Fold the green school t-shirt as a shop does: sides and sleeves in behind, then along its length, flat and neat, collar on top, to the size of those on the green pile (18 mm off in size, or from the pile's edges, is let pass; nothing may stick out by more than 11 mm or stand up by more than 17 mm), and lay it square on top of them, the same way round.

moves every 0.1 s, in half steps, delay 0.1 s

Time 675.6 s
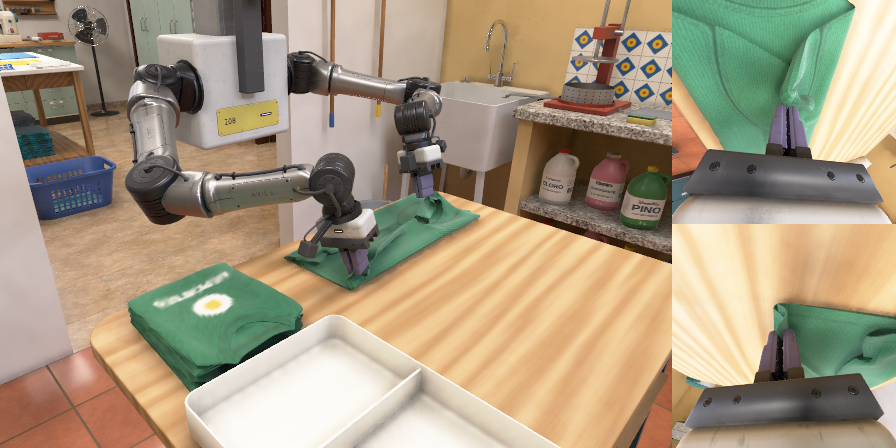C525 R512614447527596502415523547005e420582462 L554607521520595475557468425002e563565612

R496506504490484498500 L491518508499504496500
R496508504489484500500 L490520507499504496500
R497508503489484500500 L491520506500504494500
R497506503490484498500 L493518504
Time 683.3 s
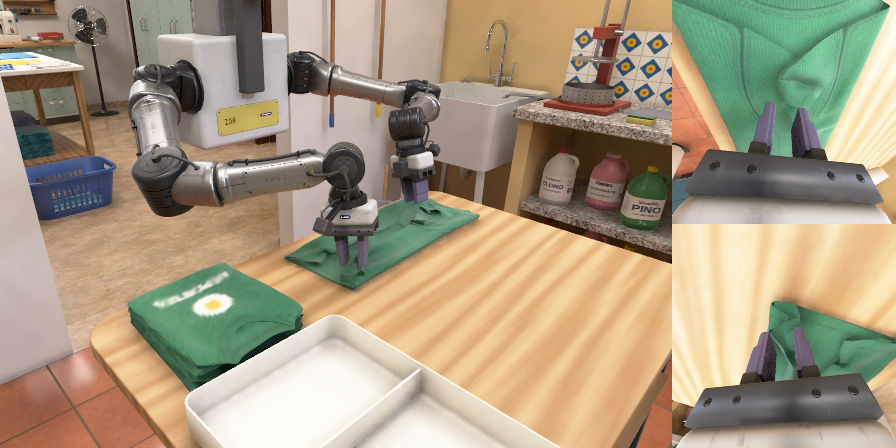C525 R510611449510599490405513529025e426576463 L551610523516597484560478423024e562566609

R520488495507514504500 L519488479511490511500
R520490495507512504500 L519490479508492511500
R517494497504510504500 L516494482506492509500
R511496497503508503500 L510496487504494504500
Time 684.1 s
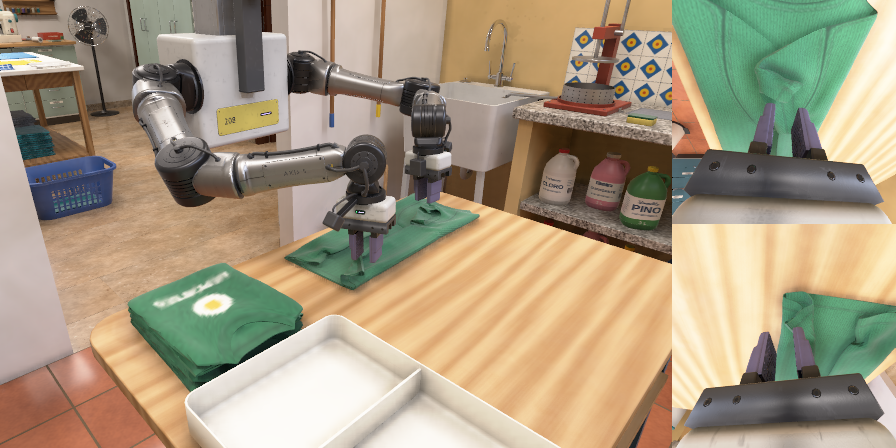C525 R515608448505600495409506541025e434574465 L555607517506600494569491428024e560564602

R504500504501500501482 L504500499501498501482
R507500510 L507500496503496503500
R511500514501500504500 L510500493504494504500
R513502519504502507500 L513502490506492506500
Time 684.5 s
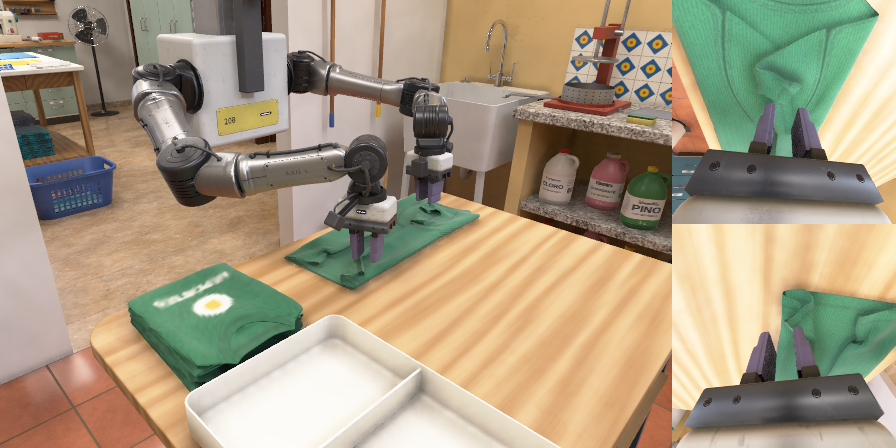C525 R516608449504600496409505541025e436574466 L556607517505600495570493429024e560564600

R515502521506502509500 L514502489507490507500
R517504523506502509500 L514504489507490507500
R514506523506502509500 L516504490507490507500
R512508521506502509500 L514506489507490507500
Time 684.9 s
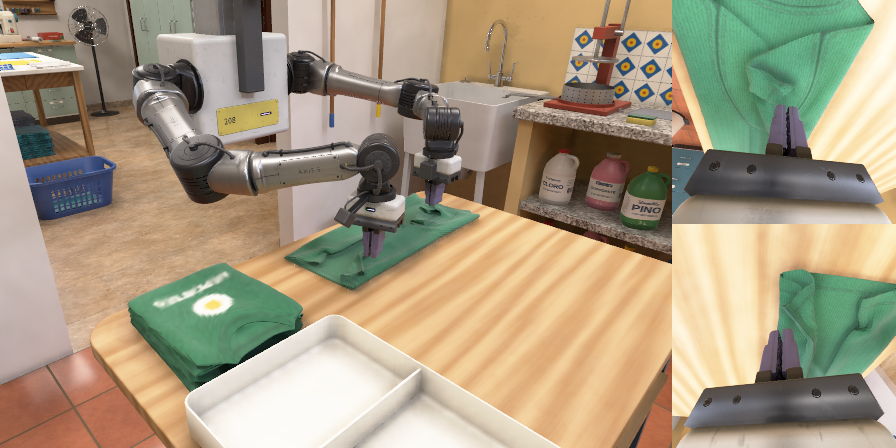C525 R520609454497600500409498542003e442573469 L560608515499600501575501434001e558564595

R511508517506502509500 L514506489507490507500
R510508516506502509500 L513508490507490510500
R510512516504502507500 L514508492507488510500
R510516516504500507500 L513510490506486509500
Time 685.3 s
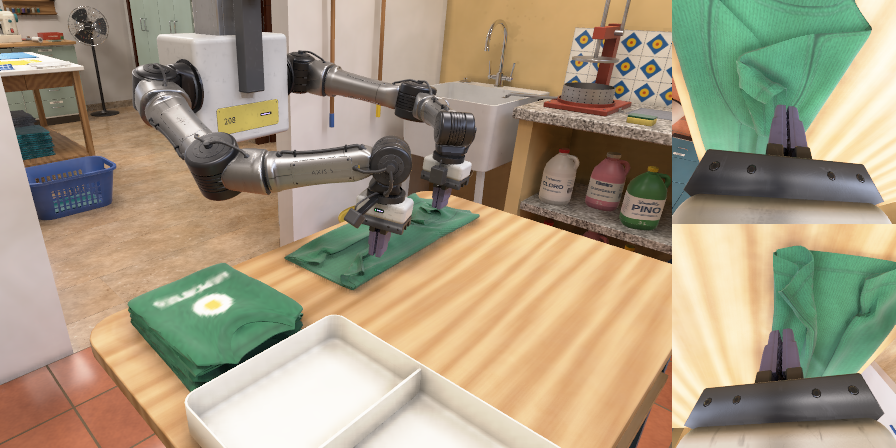C525 R522610458491600504411490544003e447573473 L563609513492600506580510441001e555564590

R507522513504500507500 L513514490506486509500
R506524511504500507500 L513518490507488510500
R501522507503500506500 L510518493507490507500
R497516500501500504500 L503516497504492504500
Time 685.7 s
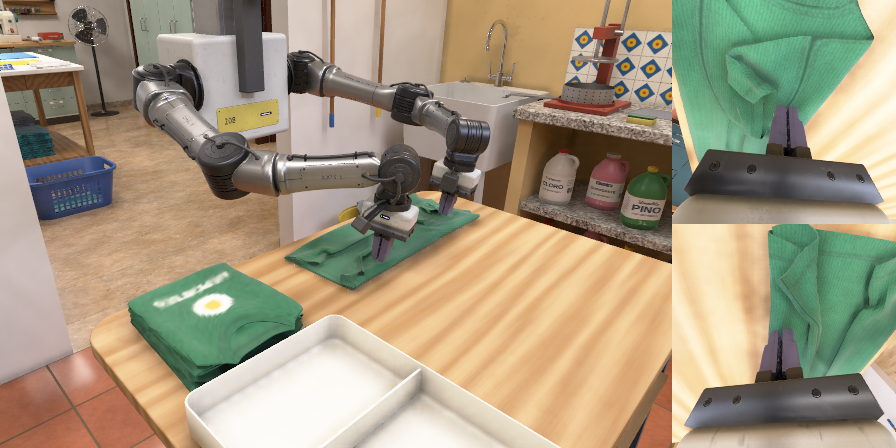C525 R523615460486599507411484543003e451574476 L566613510484598509584519449001e551566584

R489510491 L500516500501494501500
R482506484 L500518500
R479506481500500500497 L499516501
R483506486 L499514501
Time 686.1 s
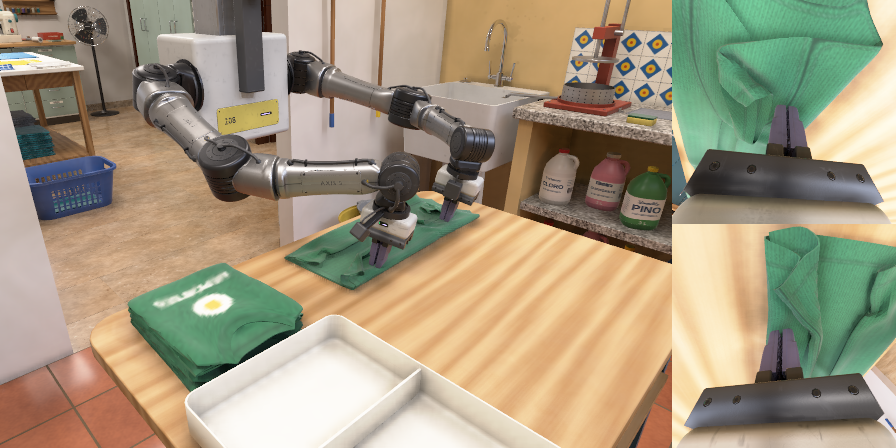C525 R521617458484599507412483543003e448576474 L566616510482598510586520453001e551568584

R489506491e487498490 L500510503
R492506494500500500509 L501506501
L500502500
R499500499
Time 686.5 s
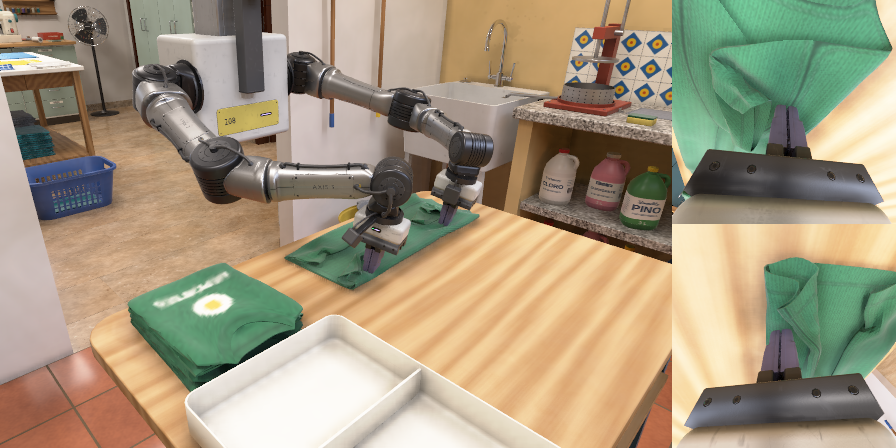C525 R518619456484599507411483543000e446576473 L566618511482598510586520453001e551569584

hold
hold
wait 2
L500502500
R500502500 L500504500
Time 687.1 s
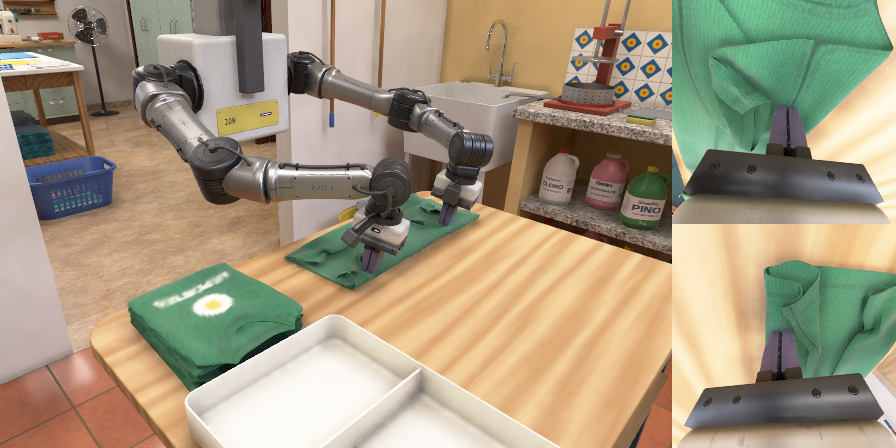C525 R518619456484599507411483543002e446576473 L566618511482598510586520453001e551569584

R500504500
R499506501 L499504501
L499506501
R500504500 L499506501
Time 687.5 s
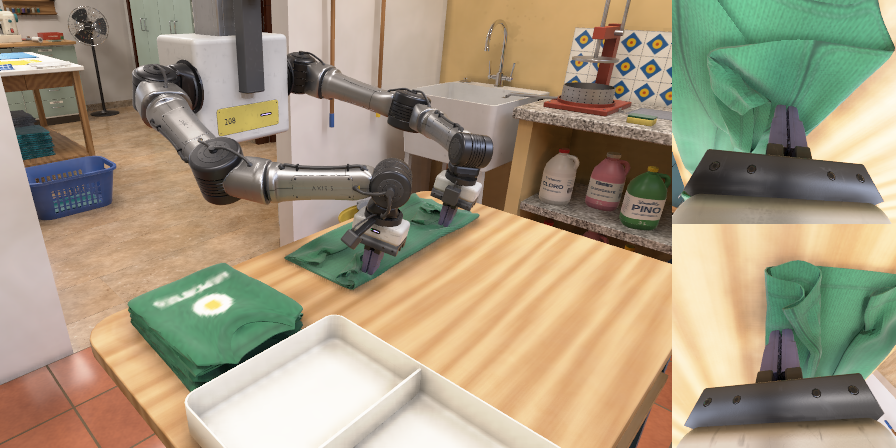C525 R518619456484599507411483543002e446576473 L565619511483598510586520453001e551569585

L497506500
hold
hold
L499500501
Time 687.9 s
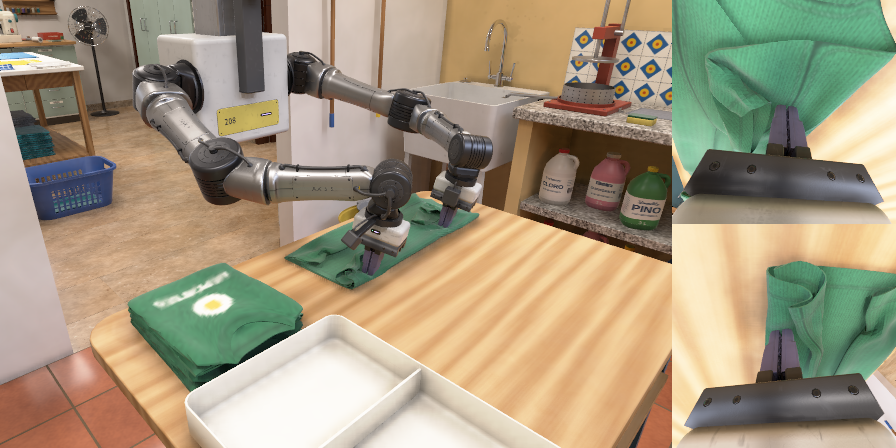C525 R518619456484599507411483543002e446576473 L565619511483598510586520453001e551569585

hold
hold
R499502501
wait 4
R499502501500500500540 L499500501500500500540
R499502501500500500540 L499500501500500500540
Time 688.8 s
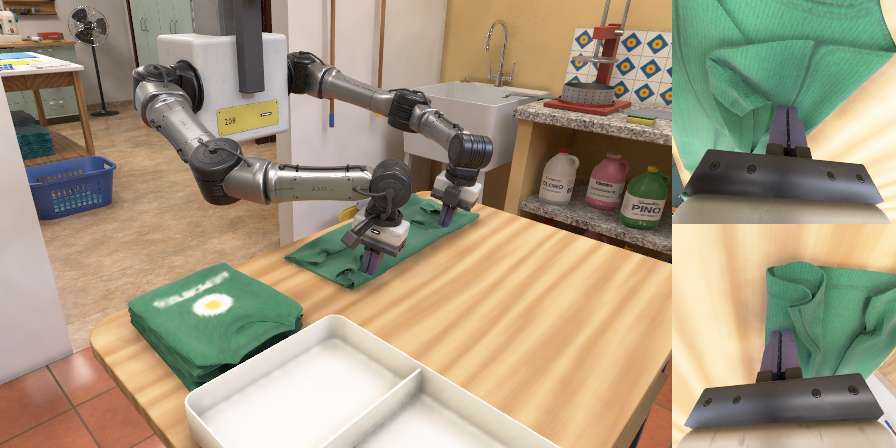C525 R518619456484599507411483543002e446576473 L565619511483598510586520453001e551569585

R499502501500500500540 L500500500500500500540
R499502501500500500540 L500502500500500500540
R500504500500500500540 L500502500500500500540
R500504500500500500540 L501502501500500500540
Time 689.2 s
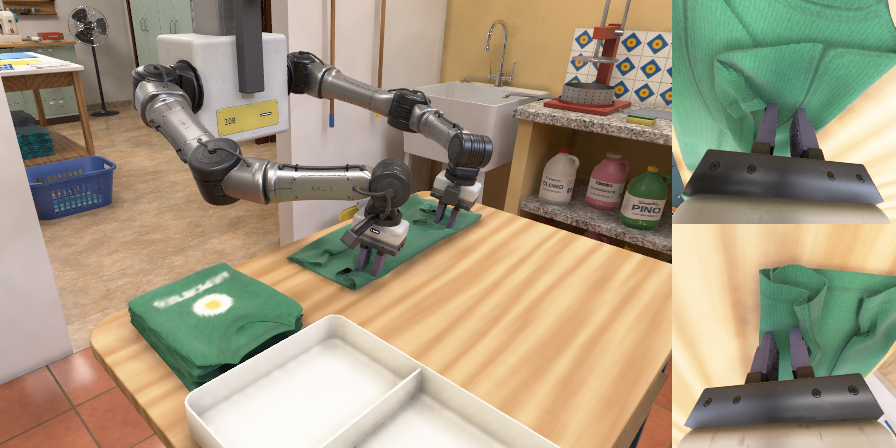C525 R518619456485599507411483543031e446576473 L565619511483598510586520453033e551569585

R500506500500500500540 L501504501500500500540
R499508501501500501535 L500506503500500500540
L500508503501500501540
L500508503501500501534
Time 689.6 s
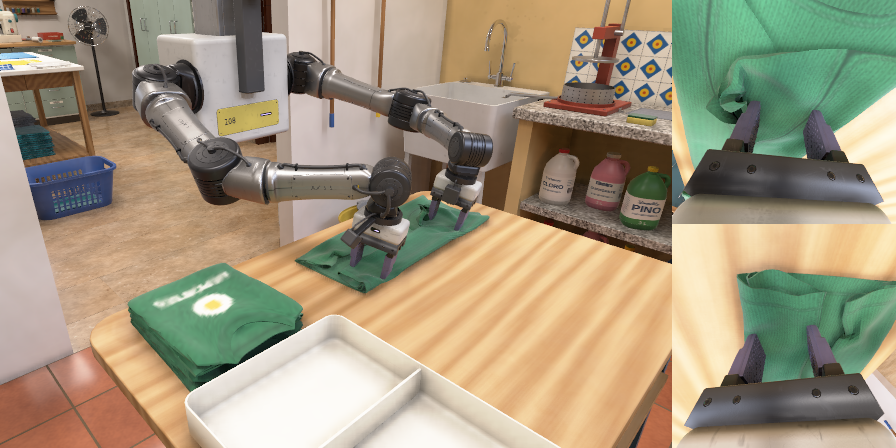C525 R518618456485599507411484543062e446576473 L565618510483598509586519452064e551569585

L499510504
hold
hold
hold
